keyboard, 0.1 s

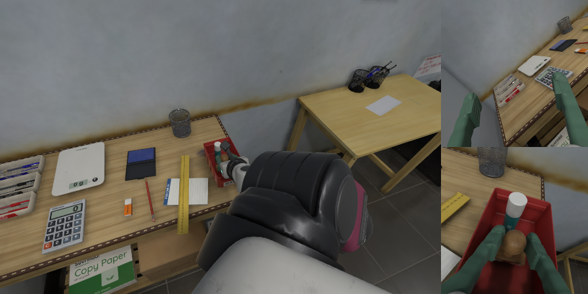R 15 602 494, -29 54 79, 94 0 35, 29. L -554 463 -8, -2 7 100, 94 35 -1, 100. Camera 671, 0 74 67, 100 0 0

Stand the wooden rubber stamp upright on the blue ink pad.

R> r13 x12
